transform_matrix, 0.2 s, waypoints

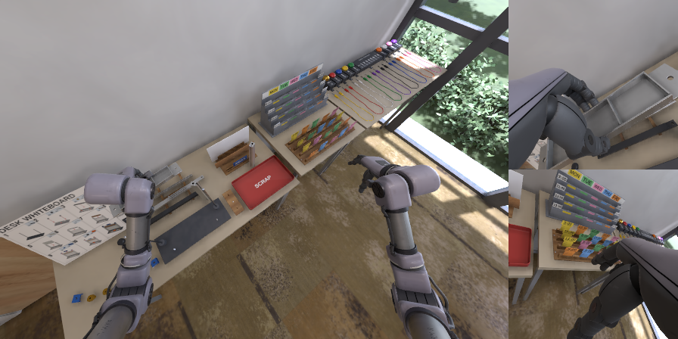R 500 -400 351, 0 0 -100, 100 0 0, 96, tips 15 -12 123, 26 105 124, 5 106 125, -16 106 122, -40 102 103. L 452 401 369, -1 -4 -100, -76 -65 3, 48, tips 15 -16 124, 23 -79 125, 5 -79 125, -12 -43 56, -28 -40 51. Base. Head 0 63. Camera 223 0 950, 45 0 -89, 0 -100 0
right matrix: 0.000 1.000 -0.002 0.500 1.000 0.000 -0.002 -0.400 -0.002 -0.002 -1.000 0.351; gripper: 0.096; thumb: 0.015 -0.012 0.123; index: 0.026 0.105 0.124; middle: 0.005 0.106 0.125; ring: -0.016 0.106 0.122; little: -0.040 0.102 0.103
left matrix: 0.655 -0.755 -0.012 0.452 -0.755 -0.654 -0.037 0.401 0.020 0.033 -0.999 0.369; gripper: 0.048; thumb: 0.015 -0.016 0.124; index: 0.023 -0.079 0.125; middle: 0.005 -0.079 0.125; ring: -0.012 -0.043 0.056; little: -0.028 -0.040 0.051
base: 0.000 0.000 0.000
head: 0.000 1.100

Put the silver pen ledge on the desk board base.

right matrix: 0.000 1.000 0.000 0.500 1.000 0.000 0.000 -0.400 0.000 0.000 -1.000 0.352
left matrix: 0.655 -0.755 -0.014 0.452 -0.755 -0.655 -0.034 0.401 0.016 0.033 -0.999 0.369; gripper: 0.033; thumb: 0.018 -0.046 0.117; index: 0.022 -0.065 0.123; middle: 0.005 -0.064 0.121; little: -0.028 -0.041 0.051
base: -0.028 -0.029 0.073
